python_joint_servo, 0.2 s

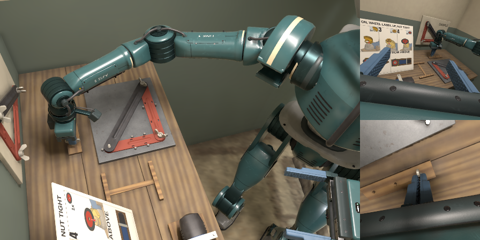R joints 65 64 -65 52 -100 85 -151, 476 -591 859, 0 0 -100, 69 73 0, 4. L joints 29 11 -20 136 -125 69 -2, 400 -18 1139, 44 -89 -9, -90 -44 4, 110. Torso joints 379. Base. Camera 738 -83 1679, -52 -30 -80, -60 79 9
right.servo_j([1.127, 1.120, -1.129, 0.911, -1.741, 1.482, -2.630])
right.gripper.move(0.004)
left.servo_j([0.509, 0.192, -0.346, 2.372, -2.183, 1.208, -0.030])
left.gripper.move(0.110)
torso.move(0.379)
base.move(0.000, 0.000, 0.000)

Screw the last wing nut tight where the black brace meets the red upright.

right.servo_j([1.167, 1.164, -1.116, 1.002, -1.744, 1.550, -2.540])
right.gripper.move(0.000)
